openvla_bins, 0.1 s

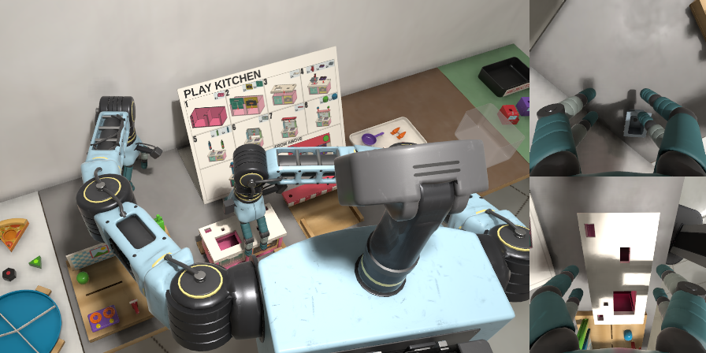R -45 114 1189, -8 61 79, 44 73 -52, 102, tips 19 -59 131, 19 59 131, -19 60 131, -19 -59 131. L -332 -7 1303, -7 60 80, -28 75 -59, 58, tips 19 37 131, 19 -37 131, -19 -37 131, -19 37 131. Base. Camera 1109, 7 -60 -80

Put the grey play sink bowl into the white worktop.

140 118 131 128 128 128 221 128 133 128 128 123 128 128 123 128 128 132 128 118 133 123 128 129 130 132 128 128 128 128 128 128 128 128 128 128 128 128 128 128 128
